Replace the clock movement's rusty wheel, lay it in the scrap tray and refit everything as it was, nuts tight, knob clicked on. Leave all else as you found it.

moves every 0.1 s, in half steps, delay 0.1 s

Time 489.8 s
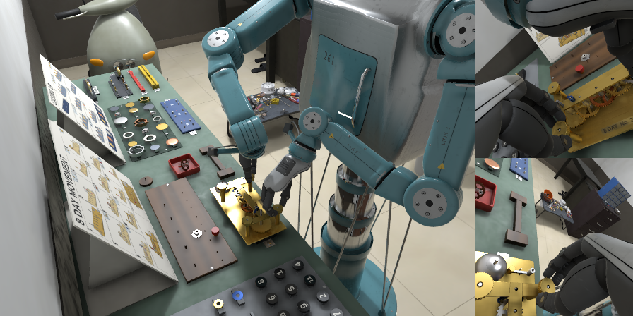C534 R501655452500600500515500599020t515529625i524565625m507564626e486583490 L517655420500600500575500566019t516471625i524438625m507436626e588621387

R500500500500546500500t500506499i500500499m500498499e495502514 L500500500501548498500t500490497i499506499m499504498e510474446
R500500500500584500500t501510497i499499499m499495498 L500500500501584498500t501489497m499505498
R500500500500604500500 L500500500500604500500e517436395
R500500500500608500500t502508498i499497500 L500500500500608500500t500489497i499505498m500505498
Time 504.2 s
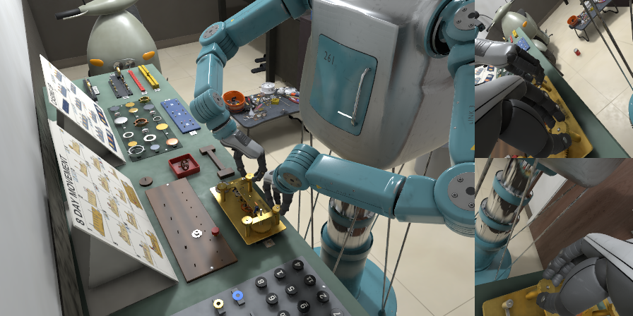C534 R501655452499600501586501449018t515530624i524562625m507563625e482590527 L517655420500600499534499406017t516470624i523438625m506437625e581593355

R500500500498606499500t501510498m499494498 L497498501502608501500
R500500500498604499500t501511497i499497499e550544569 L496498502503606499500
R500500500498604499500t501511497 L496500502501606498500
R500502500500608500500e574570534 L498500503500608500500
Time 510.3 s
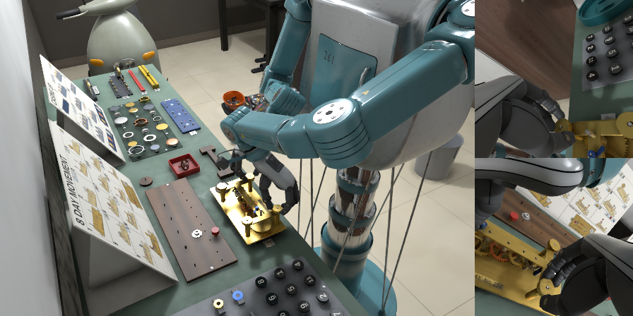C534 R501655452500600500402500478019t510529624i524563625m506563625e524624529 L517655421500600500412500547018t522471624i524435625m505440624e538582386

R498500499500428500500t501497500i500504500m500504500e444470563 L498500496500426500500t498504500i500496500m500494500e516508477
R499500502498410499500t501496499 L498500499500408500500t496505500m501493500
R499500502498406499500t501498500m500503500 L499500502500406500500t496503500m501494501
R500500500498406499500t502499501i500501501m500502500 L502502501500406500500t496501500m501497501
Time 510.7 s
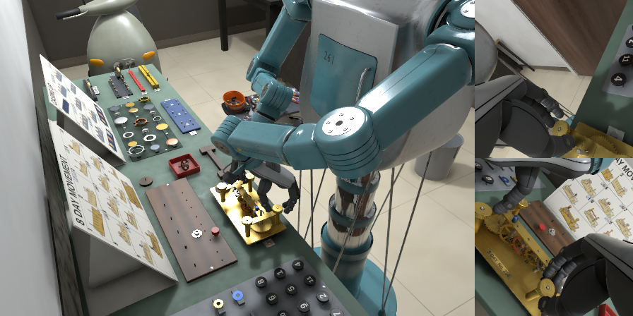C534 R501655452500600500426500433026t511526623i524567625m506567625e515619539 L517655420500600500400500496028t518475624i524431625m506433625e541584382

R500500500500406500500t503500501i500501500 L501500498500408500500i499500500e544512448
R500500500501406498500t503500501i500501500 L501500498500408500500
R500498500499412497500 L500500500502414501500
R498498499498444499500 L500500500503444499500
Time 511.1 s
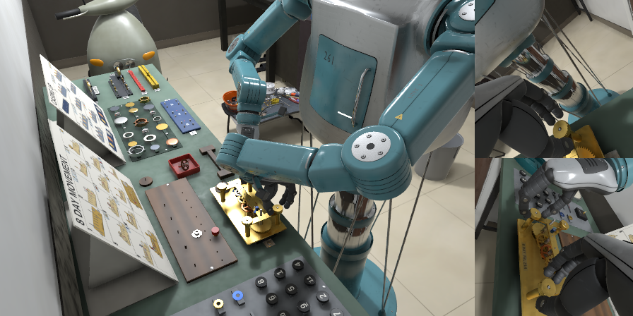C534 R501655452499600501485501401028t514525624i524568625m506568625e500606548 L517655420500600499425500434030t516475624i524431625m506431625e550587371

hold
hold
R499500502
hold
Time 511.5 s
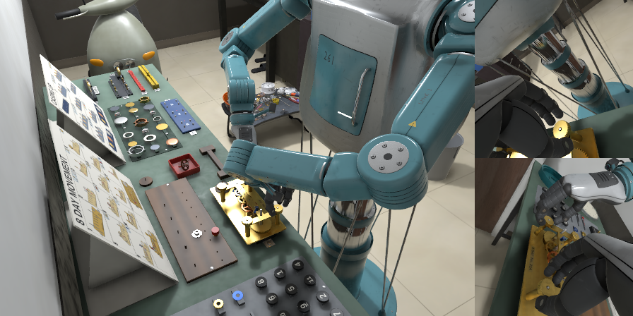C534 R501655452500600500502500400028t514525625i524568625m506568625e495601548 L517655420500600500437501422030t516475624i523431625m506431625e555588367

Rt501506500i499496500m500495500 Lt500496500i500505500m500505500
R499500502501502498500 L500500500500502500500
R499500502500504500500i500496500m500495500 L500500500500504500500t500496500i500505500m500506500
R500500500500504500500t500500499i500496500m500496500 L500500500500504500500t499496500i500505500m500505500
R500500500500504500500t500504499i500499500m500498499 L500500500500504500500
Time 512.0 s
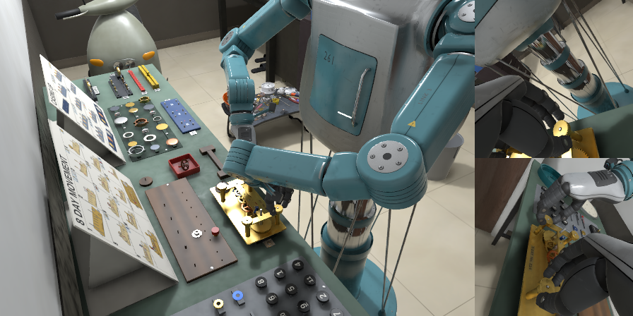C534 R501655452500600500500500400020t515529625i524565625m506564625e495601548 L517655420500600501436501423022t516472624i523435625m506436626e555588367

R500500500500504500500t501512497i499496499m500496498 L501500498500504500500t500494499i500503499m500503499
R500500500500524500500t502520494i499493497m500493496 L500500500499524502500t501487496i499506498m500506497
R500500500500558500500t502521493i499491497m500492496 L500500500499558502500t502480493i499510496m500509495e459486535
R501500498500582500500i498490497m500491497 L500500500498584499500
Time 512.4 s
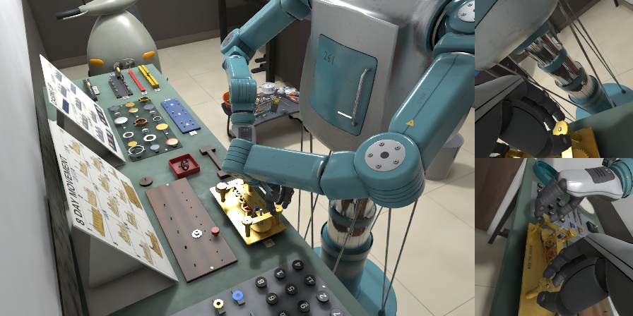C534 R501655452500600500492500400016t515531624i524564625m506562625e497603548 L517655420500600500430500429018t516470624i524437626m506438625e553588368

R499498497499592502500t504520493e564562474 L501500498498592499500t500481493i498511496m500510496
R499498497499594502500t507519494 L502500497500592500500t497482494
R499498497502596501500i499492498m499490496 L502498497500594500500t494482494i498511497m500508497
R501498498500594500500t511519493m499492496 L500498500500594500500t492482494e467480540
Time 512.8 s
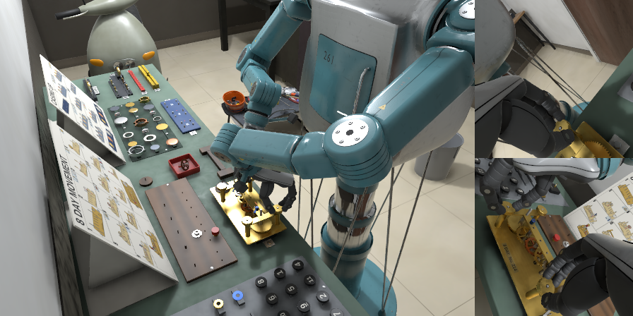C534 R501655452500600500435500424014t509533623i524562625m507561625e509615544 L517655420500600500401500484014t522468623i523438625m506440625e543585379

R501498498499594502500t514519494i498492497 L500498500500594500500
R506498495499574502500i498491497m500496499 L499500502500572500500t488484494
R506498492500538500500t509518495m500496499 L501500503500536500500t493485495
L501504506
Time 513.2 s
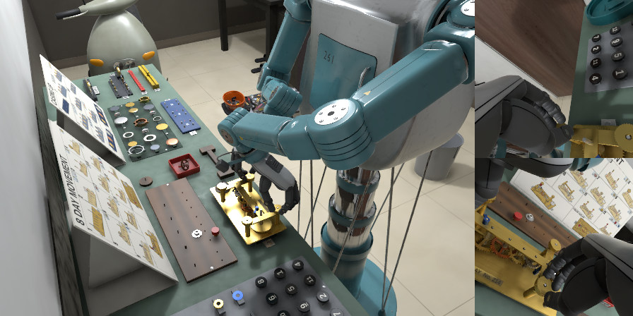C534 R500655453500600500403500477008t507536622i524563625m506555622e524624531 L517654419500600500411500545008t524462622i523441625m506439625e538581385

L501504506503502499500
Rt510509498i498492498m500498500
R503504492500500500500t509501501i499494499m500499500 Lt493489496i499505498
Rt509498501i499496499m500501500 Lt493491497m500507497
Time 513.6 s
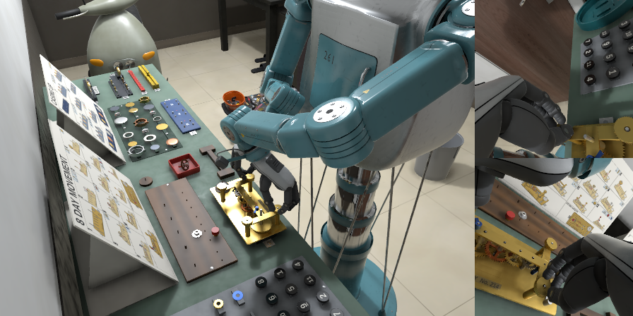C534 R500654453500600500402500482000t507544620i524562625m506556623e525624529 L517654419500600500413501549007t525462622i523442624m506439625e538581385

R505504493t509497502m500502501 Lt494494498i499503499m500505498
R505504493t509494502i499499499m501504501 Lt498498499i500501499m500502499
Rt509487504i500504500m501509502 Lt500501500i500499500m500499500
Rt509483503i500507500m501511501 Lt500502500m500499500
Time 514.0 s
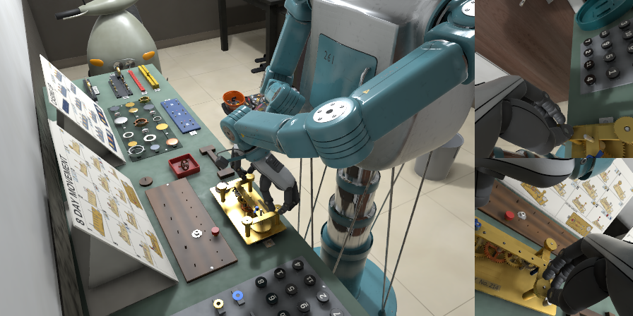C534 R500654453500600500402500483003t506542621i524562625m506557624e525624528 L517654420501600500413501549007t525462622i523441624m506439625e538581385

Rt509482504i500507501m500509501 Lt499503501i500499500m500498500
Rt511481503i500504500 Lt498504501i500498500m500498500
Rt509484503 Lt496508501i500494500m500494500
Rt503494501m500501500 Lt492513502i500492501m500494500
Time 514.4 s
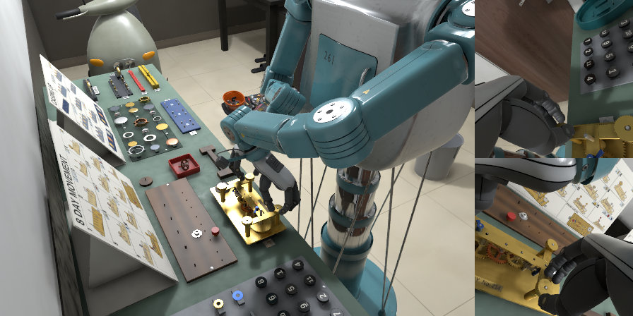C534 R501654452500600500402500482028t514526624i524569626m507568625e525624528 L517654420500600500413500550011t526463622i524439624m506437625e538581386

Rt499501500 Lt488515502
Rt497505500 Lt488511501
Lt495503500
R500494500 L500494500t500498500
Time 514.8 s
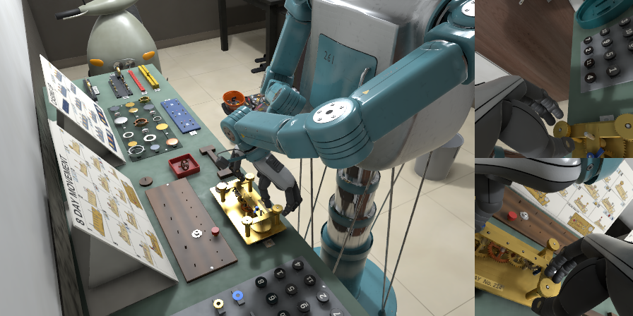C534 R501655452500600500402500482032t517522625i524569625m507569625e525624528 L517655420501600500413500549032t516478624i524431625m506431625e538581386

R500486500e490498498 L500486500
R500480500 L500480500e493482495
R500478500 L500478500e491474496
R500472500 L500474500e491470496
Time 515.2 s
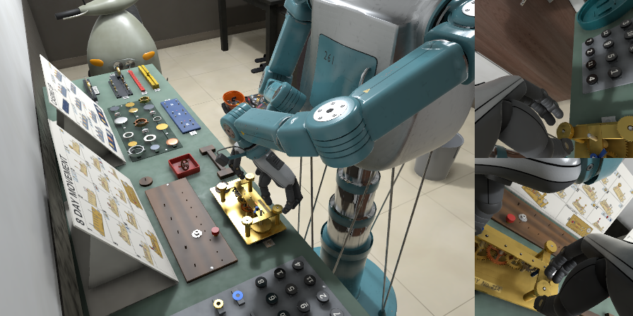C534 R501652452500600500402500482030t516524625i524569625m507569625e524624528 L517652420500600501413500549030t515476624i524431625m506431625e537580385

R500472500 L500472500e492472494
R500480500 L500480500e495484497
hold
hold
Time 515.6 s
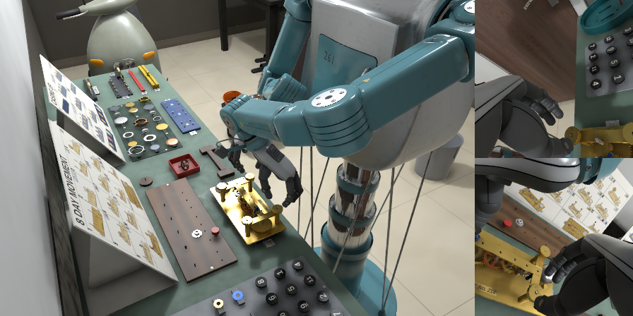C534 R501647452500600500402500482030t516524625i524569625m507569625e522624526 L517647420500600500413500549030t515476624i524431625m506431625e536574384

hold
Rt500499500i500502501m500499500
Rt500491501i499511502m499491494
Rt499479501i496524502m498478478
Rt499469499i494530499m499477462
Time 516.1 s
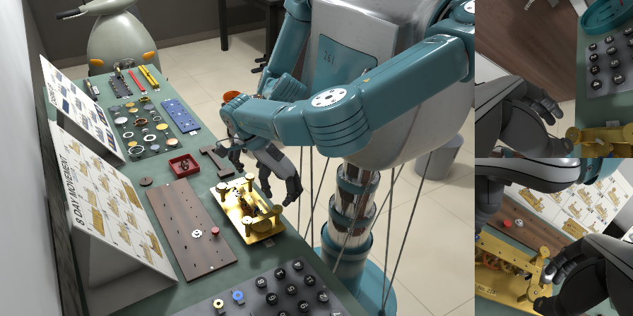C534 R501647452500600500402500482035t515520625i523576627m506564622e522624526 L517647420500600500413500549030t515476624i524431625m506431625e536574384

Rt500472497i493525496m502486461
Rm502497474
Ri497505498m500498489
Rm500499494
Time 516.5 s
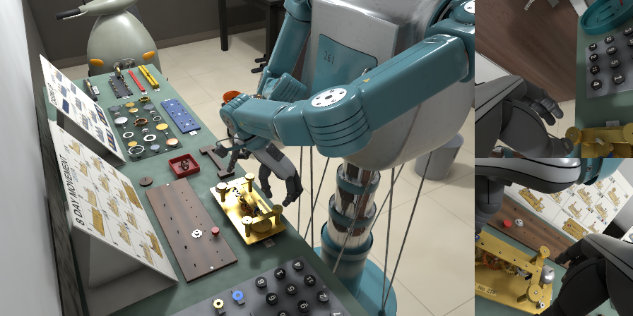C534 R501647452500600500402500482069t515490623i516602625m506545579e522624526 L517647420500600500413500549030t515476624i524431625m506431625e536574384

hold
Rm500500497
hold
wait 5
Rt500510501i500495501 L500500500499456502500
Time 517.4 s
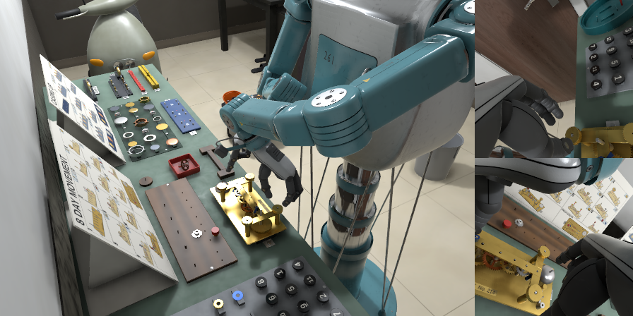C534 R501647452500600500402500482071t515488623i515604624m506544574e522624526 L517647420500600500413500549030t515476624i524431625m506431625e536574384

Rt500515501i500489501 L500500500499410502500
Rt500515499i500488501 L499502497500390500500
R498500496500498500500t500512492i500492499 L499502497501390498500e538516449
R483500483497486501500t501513484i500492491 L500500500501392498500
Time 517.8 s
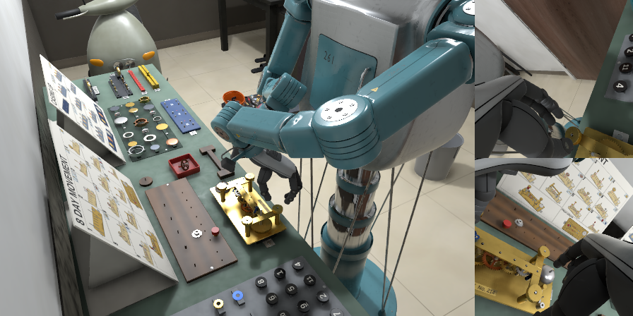C534 R501647452500600500402500482052t515502624i515593626m506544574e522624526 L517647420500600500400500499030t515476624i524431625m506431625e540578378

R467502470496472499500t501510485i500490485 L500498500500390500500
R457502463494466501500t501510489i501489483 L502500501500390500500e568510433
R457502460494466501500t500512495i501490489 L500500500500390500500
R456502462494464498500i501490496 L500500500500392500500
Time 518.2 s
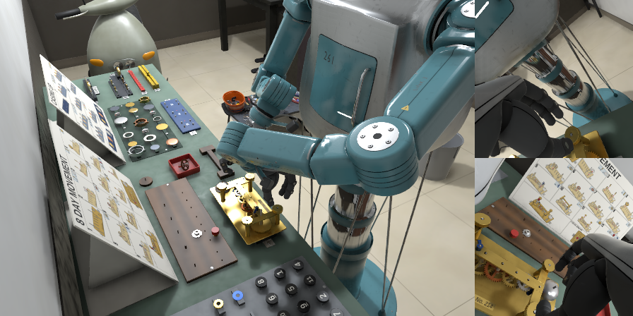C534 R495647447500600498406499466031t517516608i516580612m506543574e517622527 L517647420500600500431500427030t515476624i524431625m506431625e552580365

R456502462494464498500t501511500i501490500 L500500500502392501500e582500442
R456500462494466498500i501488500 L500500500502392501500
R456500462494466498500i501495500 L504500498500398500500
R459500461492464497500i501495500 L513494485503424499500e574506471
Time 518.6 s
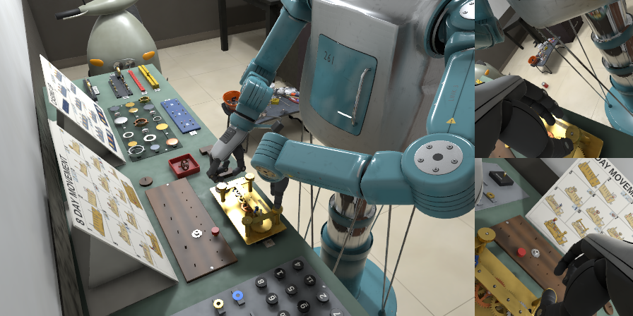C534 R486648438502600494418499443012t517528607i517567608m506543574e509617527 L516647420500600499504499400030t515476624i524431625m506431625e568580353

R457502460492464497500t499494499i500498499 L522486469502450501500e573504475
R456502462494466498500t500499498i501494497m500500498 L528484456500464500500e569490475
R456502462495466497500t500501500i500499500m500501500 L530484450500468500500
R455502459495464497500m500500501 L530484450500466500500
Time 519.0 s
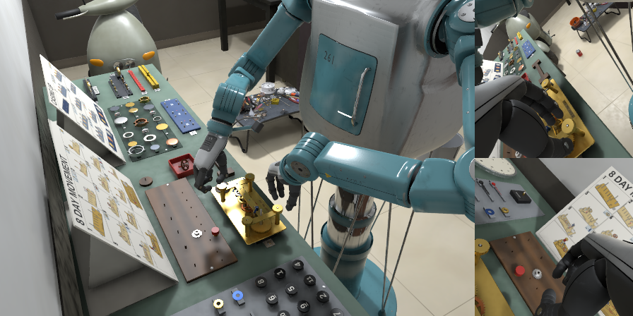C534 R477648430506599491435497424011t517527606i518562607m506543574e501612524 L520645414500600500546500411030t515476624i524431625m506431625e583580347

R455502459495464497500m500500501 L530484450500466500500
R457508460495464497500t500503498i500496498m500500499 L530482450500466500500
R459518461496466495500t500501500i499500500m499500500 L530482450501468498500
R467546470495474497500t500501500i500501500m500500501 L529484452501468498500
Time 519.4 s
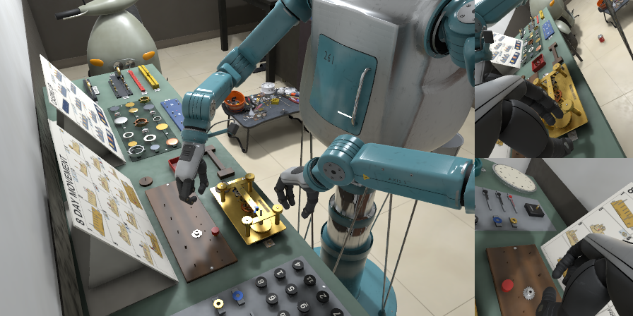C534 R467649421511599490457496410007t517531606i518562608m506544574e493605517 L527641403500600500567500426030t515476624i524431625m506431625e598575343

R481574482497484498500m500500501 L525484457500470500500
R493580495 L518490474500482500500
R499566502 L507496490
R499540502
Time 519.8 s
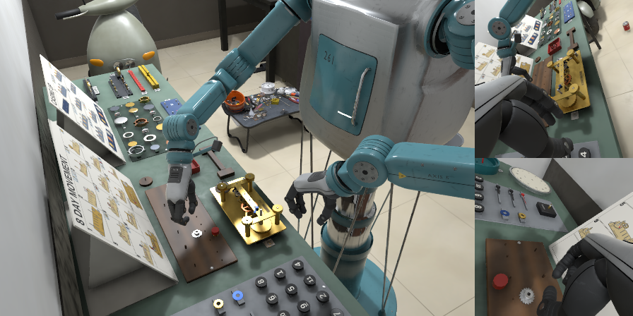C534 R463661417515598490470495405006t517532606i518562608m506543574e494603508 L532638395500600501580500440030t515476624i524431625m506431625e609570342

L498500499498500499500
L500500500
R502500501
hold
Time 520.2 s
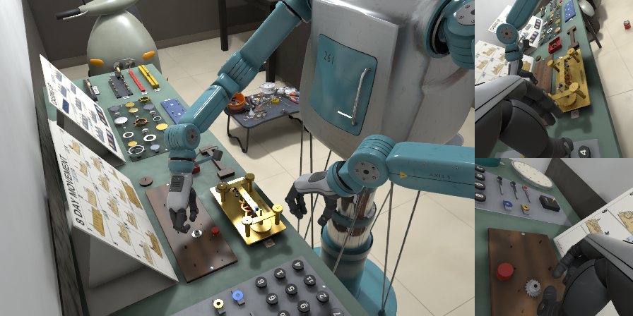C534 R462666417514598490470495405006t517532606i518562608m506544574e495604506 L532638395500600500581500441030t515476624i524431625m506431625e609570342

R504506498
R513518495
R519528494
R515528496
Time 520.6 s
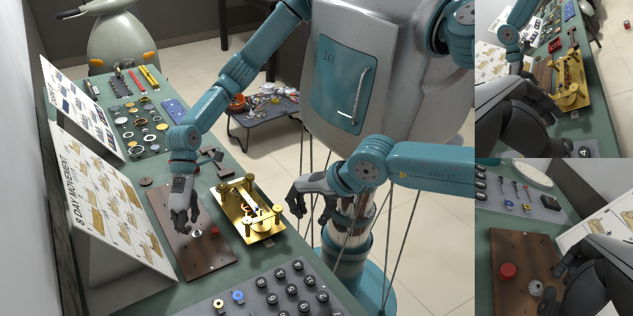C534 R464668417514598490470495405006t517532606i518562608m506544574e496605506 L532638395501600500580500441030t515476624i524431625m506431625e609570342

R509524497
R504520498
R500514500
R500506500
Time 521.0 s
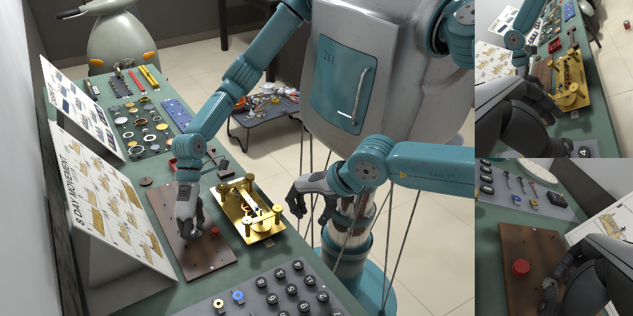C534 R466673416514598490470495405006t517532606i518562608m506544574e498606503 L532638395501600500580500441030t515476624i524431625m506431625e609570342

hold
hold
R500502500500498500500t500504501i500495500
R500500500500496500500
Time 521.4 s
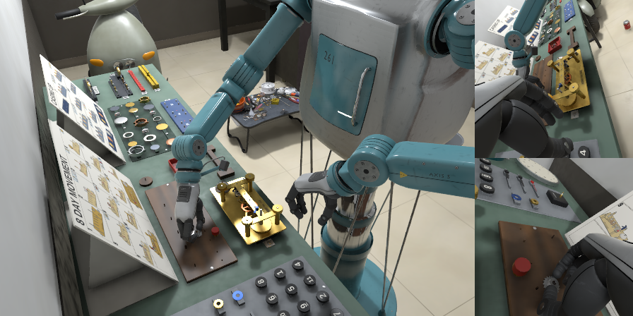C534 R466674416514598490470495405005t518532605i518562608m506544574e498606503 L532638395500600500580500441030t515476624i524431625m506431625e609570342

R500500500500498500500
R500502500500502500500t500498500i500499499
Rt500501499i500497498m500500498
Rt500503498i501495497m500500497
